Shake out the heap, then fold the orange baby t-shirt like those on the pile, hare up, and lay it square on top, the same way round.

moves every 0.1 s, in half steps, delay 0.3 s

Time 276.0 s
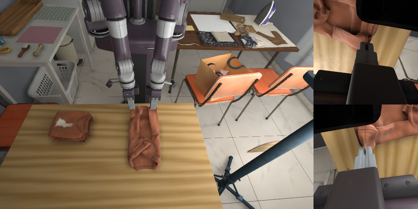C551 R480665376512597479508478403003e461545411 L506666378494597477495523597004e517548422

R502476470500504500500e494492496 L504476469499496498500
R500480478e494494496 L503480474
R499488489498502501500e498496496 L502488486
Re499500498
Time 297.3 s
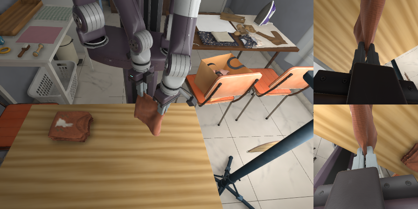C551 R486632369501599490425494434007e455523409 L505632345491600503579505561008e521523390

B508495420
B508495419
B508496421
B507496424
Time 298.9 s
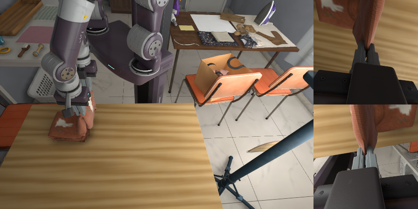C551 R435632373495599491401494490007e433523425 L436633343494600508600505504008e473523370

hold
hold
hold
hold
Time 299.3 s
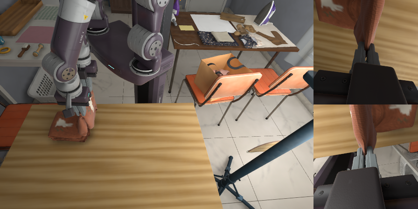C551 R435632373495599491401494490007e433523425 L437632343494600508600505504008e473523370

hold
hold
hold
hold
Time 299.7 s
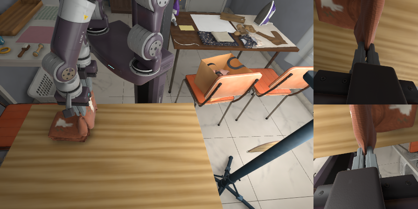C551 R435632373495599491401494490007e433523425 L437633343494600508600505504008e473523370

hold
hold
hold
R503506501501500493500 L504506500501500493500
R506514499501498484500e495506494 L511516499501500484500e472504481
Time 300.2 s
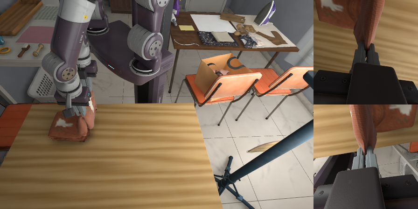C551 R435632373495599491401494490007e433523425 L437633343494600508600505504008e473523370

R505518497500498482500e489512488 L510518497502500481500e469508478
R504518498501500484500e488512486 L507516496501500484500e471512483
R504516500502500486500e489512488 L504514498499500485500
R504512500500500487500e488512490 L503512501500500487500
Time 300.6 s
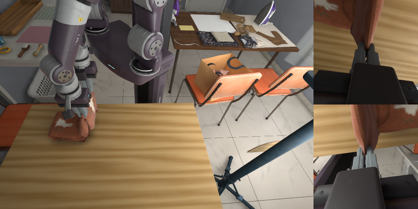C551 R436635373506600492401505488007e431525423 L438636342505599509600495504008e469524367

R501508502499502489500e489508492 L503510501502502490500
R498506501500500491500 L501508502501502493500
R494506501501500493500 L494506501499500494500
R487504502502500495500 L487502502499500494500
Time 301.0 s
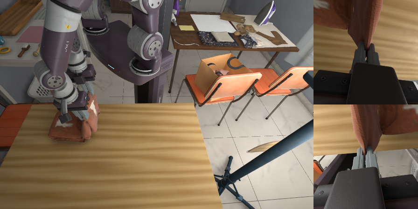C551 R436638372515599492402514489007e429527420 L439639342514599510599486503008e464527364

R478502500500500496500 L478500500500500496500
R469502500500500496500 L470502499501500497500
R464502500 L463502498
R462502499 L461502498
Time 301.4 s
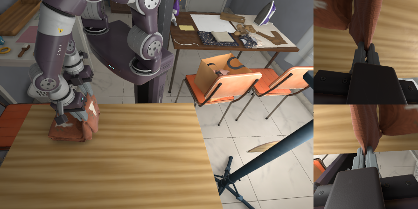C551 R433639372519598493402518488007e426529419 L435640342518598510598482504008e461529363

R459506498 L459506498500500500500
R457508499 L457508499
R455512500 L454510499
R457512499 L457512499
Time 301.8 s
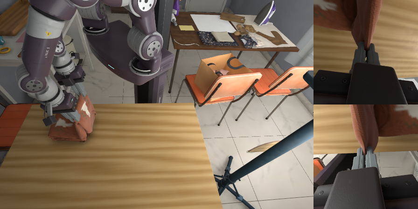C551 R425640371520598493403519488007e422530418 L428641341518598510598481503008e455533362

R471508501 L473506500
hold
L502498504
hold
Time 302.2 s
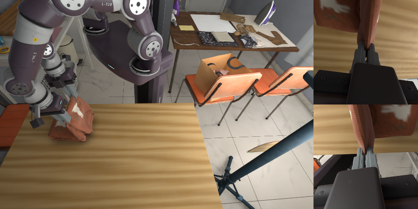C551 R416642371520598493403519488007e417532417 L419643341519598510598481503008e450537361

hold
hold
hold
hold
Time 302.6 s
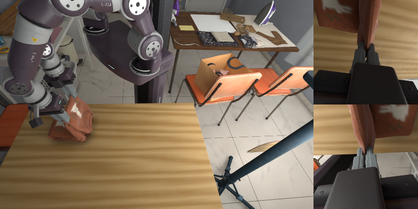C551 R417642371519598493402518488007e417532417 L419643341518598510598482503008e450537361

hold
hold
hold
hold
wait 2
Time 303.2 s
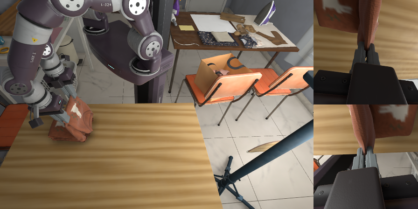C551 R417642371519598493402518488007e417532417 L419643341518598510598482503008e450537361

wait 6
R499500503 L498500501
R486506503 L485506501
R471514501 L470512499
R464518500 L463516498
R464520500 L464520500499500503500
R468520503499500503500 L469520500
R470520502 L469520500499500503500
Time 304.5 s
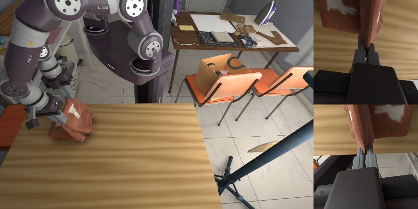C551 R411645371520598493402519488007e414535415 L414646341518598510598481503008e446540360

R471524501e489510496 L470522499499500503500e473522491
R470526499501502502500 L470524499e474524493
R470528499 L469526500499500503500e479526495
R474526502499500503500 L474526502e480528497
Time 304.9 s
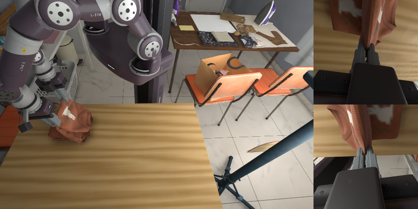C551 R404651371518598492402517488007e410538414 L406651340517598510598483503008e441546359

R483514502499500503500 L485514501
L496504502
hold
hold
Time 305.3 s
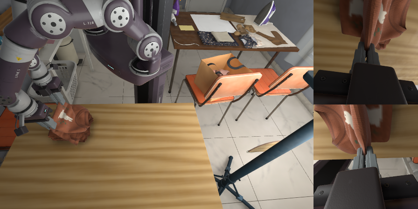C551 R399655371517598493402517488007e407543412 L401656340516598510599483503008e436551358

L501498502501500502500
hold
hold
L502498499
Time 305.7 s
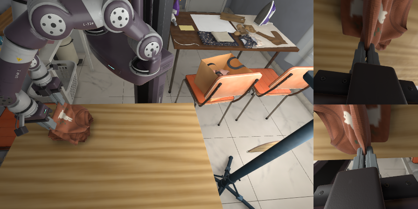C551 R399655371517598493402516488007e407543412 L401656341516598510599484503008e436551358

hold
R498504501 L498504501
R489514501 L487514502
R481522503501500502500 L480522501498500501500
R481524503 L480522501
